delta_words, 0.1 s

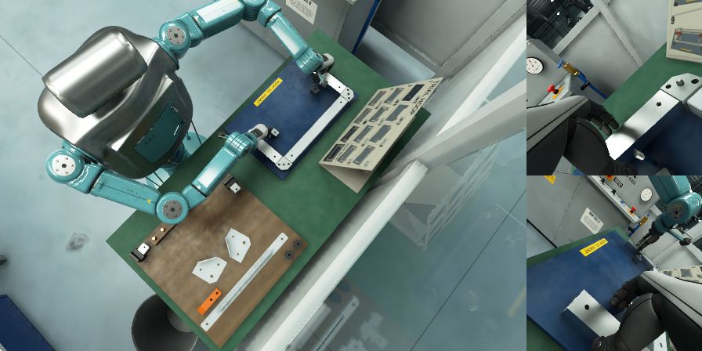R -18 1140 407, 1 100 -1, 67 0 74, 54, tips 15 13 125, 21 81 125, 4 84 125. L 242 1141 693, 0 100 1, -67 1 -74, 57, tips 15 -11 124, 21 -83 125, 4 -83 125. Base. Camera 1201, 0 97 23, 100 0 0

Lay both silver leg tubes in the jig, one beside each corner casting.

R left 6 up 34 near 8 ccw 2 open 5t500497500i500503500m500503500 L left 21 up 33 near 34 tipaway 0 open 1t500500500i500500500m500500500 B500500500
